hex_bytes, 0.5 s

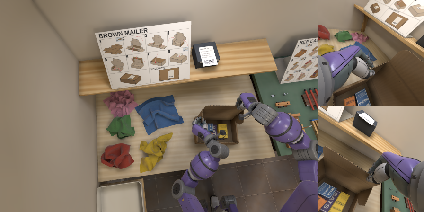R 399 926 312, 0 100 0, -1 0 100, 0, tips 15 38 125, 21 54 126, 4 54 126, -13 53 122. L 224 1027 267, 27 60 75, 96 -12 -25, 0, tips 15 -39 123, 21 -53 124, 4 -53 125, -13 -52 121. Base. Camera 1216, -1 95 32, 100 1 0

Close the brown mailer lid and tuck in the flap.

800800800800800800FFF8188FD7847F77A17CE7FF7AF7DF7FE7E27FB7D37D67A761A7C79B6F1A7F68DB8438027A580D7FC78F81E7F37B780D800800800
